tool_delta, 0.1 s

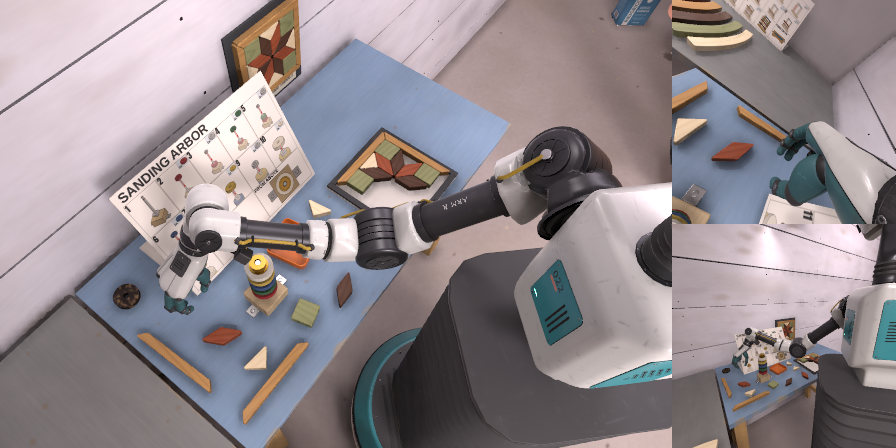R -258 947 346, 0 100 0, -61 0 -79, 32, tips 15 24 124, 24 71 125, 6 71 125, -10 40 66, -22 39 60. Base. Camera 1051, 2 88 48, 100 -3 0

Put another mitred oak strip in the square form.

R500501500500500500500t500500500m500501500r500500500l500500500 B530533517
